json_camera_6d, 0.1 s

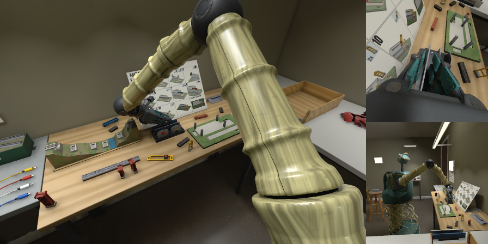R -91 -9 853, 68 26 68, 49 53 -69, 20. Base. Head -22 38. Camera 574, 0 -79 -61
{"arm": {"position": [-0.091, -0.009, 0.853], "rotation": [0.546, -0.804, -0.235, 0.489, 0.533, -0.691], "gripper": 0.020}, "base": [0.000, 0.000, 0.000], "head": [-0.385, 0.657]}

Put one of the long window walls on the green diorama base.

{"arm": {"position": [-0.091, -0.008, 0.853], "rotation": [0.546, -0.804, -0.234, 0.489, 0.533, -0.691], "gripper": 0.000}, "base": [0.000, 0.000, 0.000], "head": [-0.384, 0.657]}
